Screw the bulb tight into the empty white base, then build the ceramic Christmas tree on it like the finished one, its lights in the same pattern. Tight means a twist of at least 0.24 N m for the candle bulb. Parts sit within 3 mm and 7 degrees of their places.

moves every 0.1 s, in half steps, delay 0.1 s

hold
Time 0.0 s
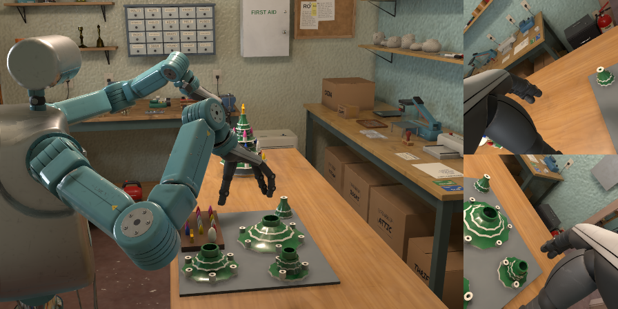C516 R504596511500600500587500549096t515488623i521606624m504606625e461588442 L481582621500600500413500451096t515512623i524395624m506394625e404562649

hold
Li501500500
Li502500500m501500500
Lm502500500
Li502500500
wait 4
R500496500 L500496500
R500488500e498484498 L500486500e502500494
R498476500e494470496 L498474498e504496490
R498462498e494460496 L498464498e500484488
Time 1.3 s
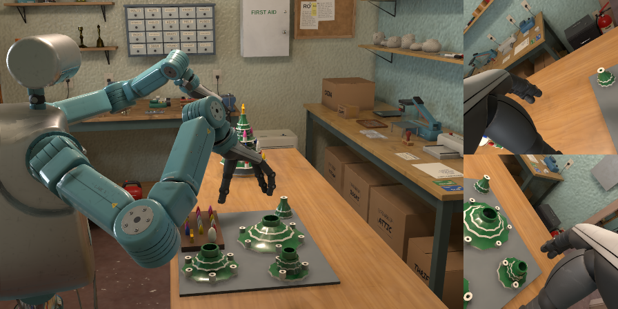C516 R504594511500600500587500549096t515488623i521606624m504606625e461587442 L481580621500600500413500451096t515512623i524395624m506394625e405561649

R498454500e496456500 L498456500e500474486
R500446500e500454504 L500448500e500466484
R500446500e500454504 L500446500e500462486
R500452500e498458502 L500452500e498464488
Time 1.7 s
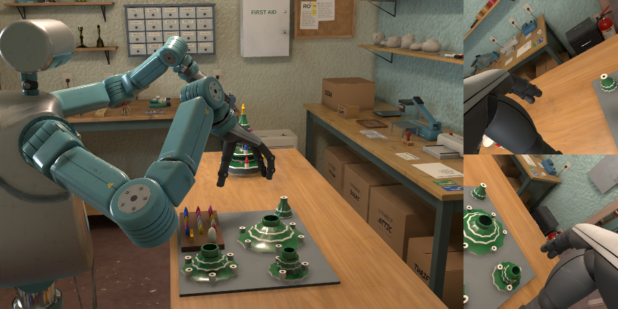C516 R504584511500600500587500549096t515488623i521606624m504606625e461578443 L481570621500600500413500451096t515512623i524395624m506394625e405556646

R500456500e498458502 L500454500e498466488
R500456502e498458502 L500456500e498464490
R500460500e496460502 L500462500e498466492
R500458500e496458502 L502456500e498464490
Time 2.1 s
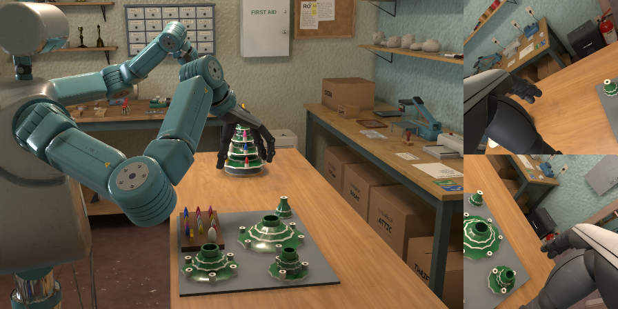C516 R504574511500600500587500549096t515488623i521606624m504606625e461568443 L480560621500600500413500451096t515512623i524395624m506394625e405548643

R502456500e496456500 L500454500e498462490
R502456500e496456500 L500458500e498462492
R500456502e498456502 L500458500e498464490
R500456502e498456502 L502456500e500464490
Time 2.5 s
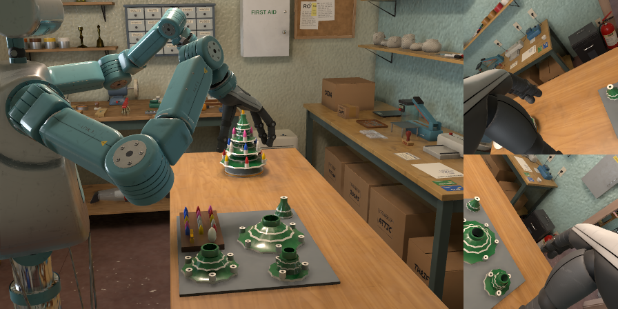C516 R504565511500600500587500549096t515488623i521606624m504606625e460559444 L481550621500600500413500451096t515512623i524395624m506394625e405540641

R500456500e498456500 L502456500e500464490
R500458500e498460500 L500460500e500466492
R500460500e498462500 L500462500e500470492
R500464500e498464500 L500464500e500472490
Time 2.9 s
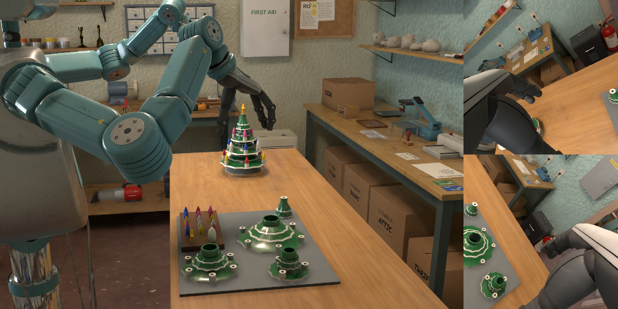C516 R504555511500600500587500549096t515488623i521606624m504606625e460550444 L481541621500600500413500451096t515512623i524395624m506394625e405532639

R502468500e496464500 L500468500e502476490
R502476500e494466496 L502476500e500482492
R500486500e494478496 L502486500e502494492
Le502504494
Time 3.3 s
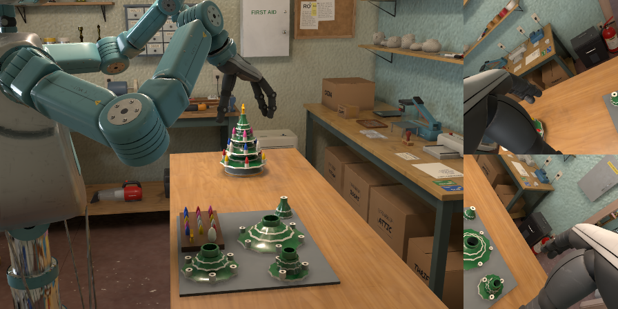C516 R504549511500600500587500549096t515488623i521606624m504606625e459542444 L481535621500600500413500451096t515512623i524395624m506394625e405527637

hold
L500500500
hold
hold
B500499497
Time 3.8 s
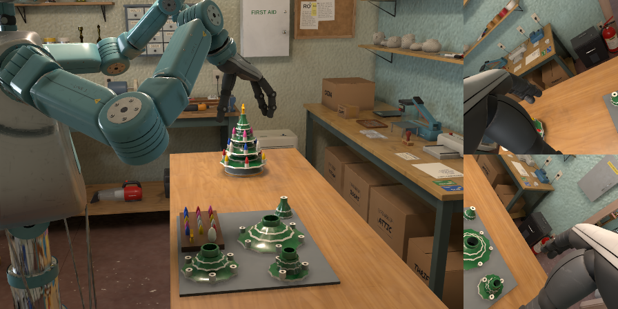C516 R504549511500600500587500549096t515488623i521606624m504606625e459541444 L481535621500600500413500451096t515512623i524395624m506394625e405528636

B501495490
B503491479
B505486468
B506481458
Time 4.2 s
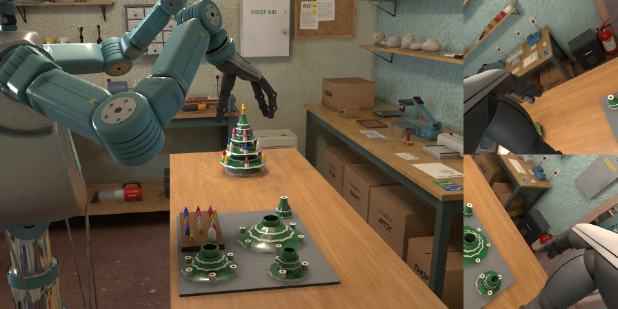C516 R504549505500600500589500546096t515488623i521606624m504606625e457541439 L485535616500600500411500453096t515512623i524395624m506394625e410528633

B507476449
B508473441
B508471434
B508469429
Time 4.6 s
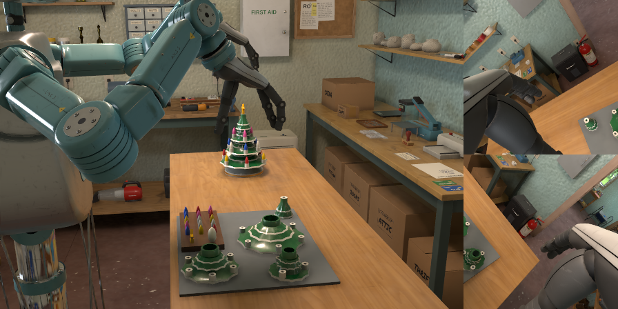C516 R505549476500600500595500532096t515488623i521606624m504606625e448541419 L503535589500600500405500468096t515512623i524395624m506394625e431528618

B509467426
B509466425
B509466425
B509466426
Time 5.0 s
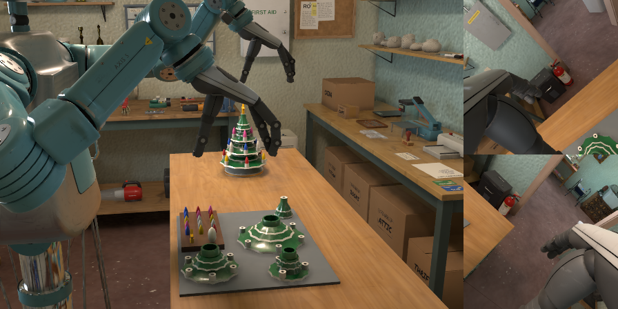C516 R498549435500600500600500510096t515488623i521606624m504606625e428541392 L521535545500600500400500490096t515512623i524395624m506394625e458528589

B508468429
B508471434
B508474440
B507477448
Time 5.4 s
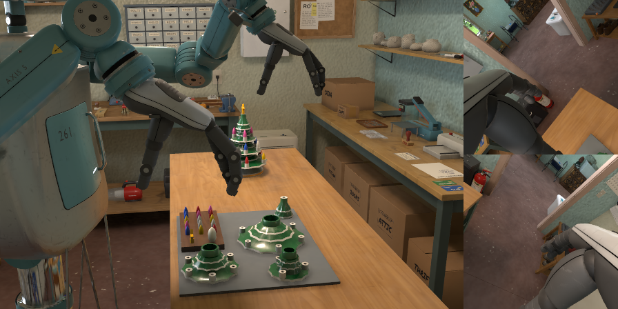C516 R481549397500600500599500488096t515488623i521606624m504606625e404541370 L528535499500600500401500512096t515512623i524395624m506394625e476527556

B505480457
B504485467
B503490477
B502495488
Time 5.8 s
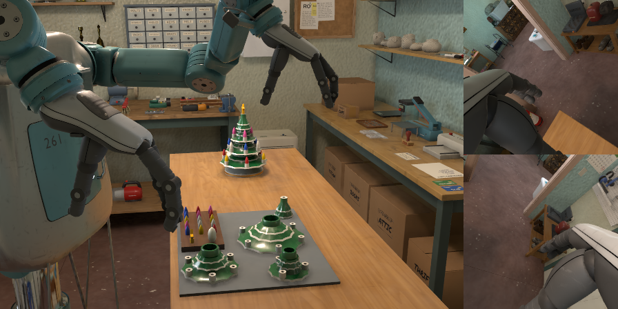C516 R467549375500600500597500474096t515488623i521606624m504606625e387541360 L527535470500600500403500526096t515512623i524395624m506394625e484527534

hold
hold
hold
hold
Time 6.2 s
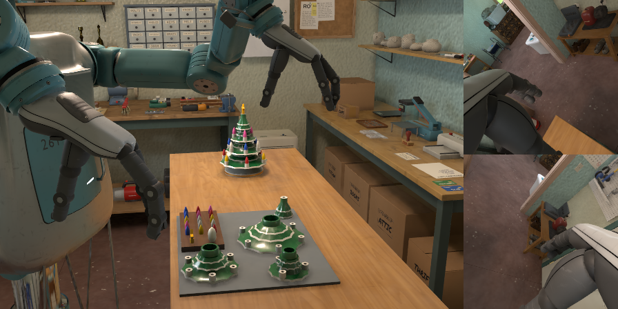C516 R464549373500600500596500472096t515488623i521606624m504606625e384541359 L527535466500600500404500528096t515512623i524395624m506394625e485528531

hold
hold
hold
E502500
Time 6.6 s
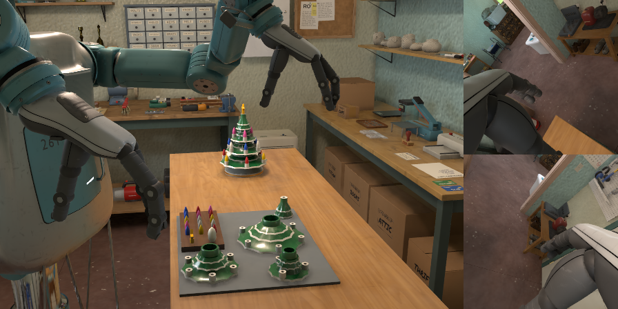C516 R464549373500600500596500472096t515488623i521606624m504606625e384541359 L527535466500600500404500528096t515512623i524395624m506394625e485528531

E516500
E542499
E574498
E605498
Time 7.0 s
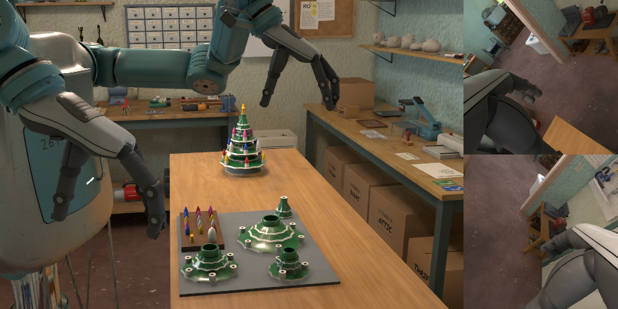C516 R464549373500600500596500472096t515488623i521606624m504606625e384541359 L527535466500600500404500528096t515512623i524395624m506394625e485528531

E628498
E641497
E642497
E632497
